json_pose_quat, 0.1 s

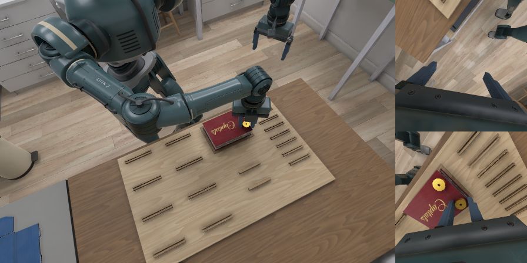R 531 -8 66, 0 -1 -100, 89 46 -1, 31. L 461 300 120, 1 0 -100, -100 4 -1, 110. Base. Camera 648 -397 700, -33 37 -86, 83 56 -8
{"right": {"position": [0.531, -0.008, 0.066], "rotation": [0.002, 0.519, 0.855, -0.005], "gripper": 0.031}, "left": {"position": [0.461, 0.300, 0.120], "rotation": [0.002, -0.694, 0.720, -0.003], "gripper": 0.110}, "base": [0.000, 0.000, 0.000]}

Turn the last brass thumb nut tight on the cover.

{"right": {"rotation": [0.000, 0.276, 0.961, -0.005]}, "left": {"rotation": [0.002, -0.694, 0.720, -0.004]}}
